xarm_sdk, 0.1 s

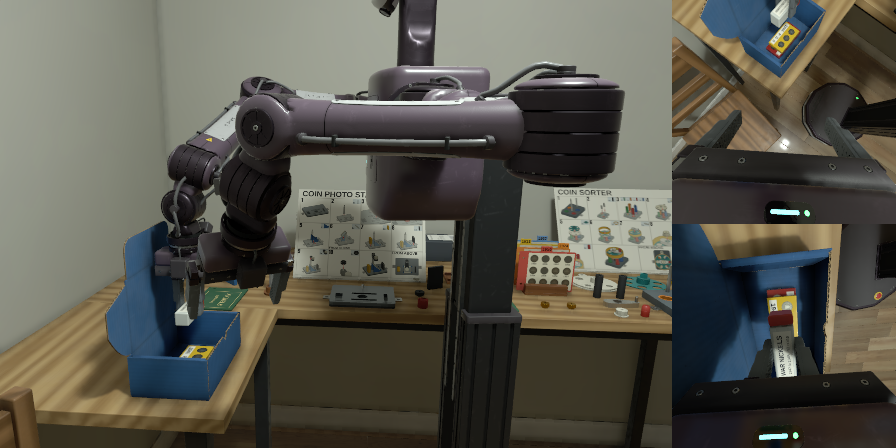R 495 53 931, 0 0 -100, -99 13 0, 27. L 364 304 1045, 21 -45 -87, -90 -43 0, 110. Base. Camera 257 959 1304, -5 -97 -22, -100 5 1
right.set_servo_cartesian([494.7, 52.9, 930.6, -179.8, 0.0, -97.3])
right.set_gripper_position(206)
left.set_servo_cartesian([363.5, 304.2, 1044.7, 179.8, -30.1, -64.7])
left.set_gripper_position(850)
base.move(0.0, 0.0, 0.0)

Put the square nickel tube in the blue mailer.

right.set_servo_cartesian([495.0, 52.9, 905.9, -179.8, 0.0, -97.3])
right.set_gripper_position(134)
left.set_servo_cartesian([363.5, 304.4, 1044.7, 179.8, -30.1, -64.7])
base.move(0.1, 0.0, 0.0)
